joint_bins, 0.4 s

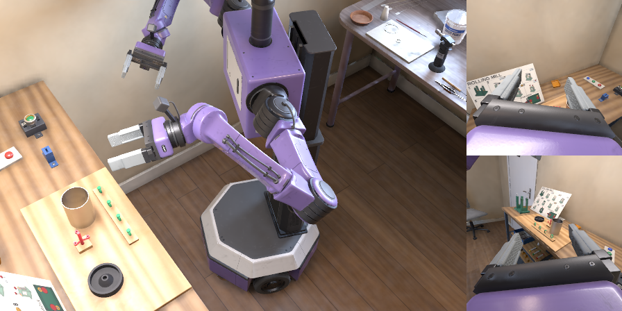R joints 109 73 68 140 40 -5 33, 412 -28 1109, 35 94 -7, 89 -30 35, 94. L joints 113 98 109 123 54 66 -2, 497 426 1309, 98 3 -18, -2 -96 -28, 87. Torso joints 720. Base. Camera 420 1201 2181, -15 -62 -77, -97 22 1

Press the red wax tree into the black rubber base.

128 128 128 128 128 128 128 255 109 100 101 129 68 167 193 182 128 128 128 128
